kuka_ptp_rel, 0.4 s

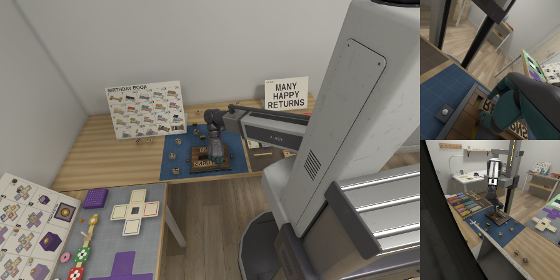R joints -38 73 71 26 -100 -135, 351 328 32, 0 -1 -100, -99 14 -1, 13, tips 15 24 122, 15 69 123, 7 33 72, -8 29 66, -18 32 58. Torso joints 692. Base. Camera -271 419 848, 69 -6 -72, -17 -98 -8

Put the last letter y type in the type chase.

PTP_REL {A1 0.03, A2 0.28, A3 -0.2, A4 0.01, A5 -0.26, A6 0.09}
GRIP(15.2)
SET_index({index_x 0.0, index_y 1.5, index_z 0.0})
SET_middle({middle_x -0.3, middle_y 2.5, middle_z 7.0})
SET_ring({ring_x -0.4, ring_y 1.3, ring_z 7.5})
SET_little({little_x -0.2, little_y 0.4, little_z 4.2})
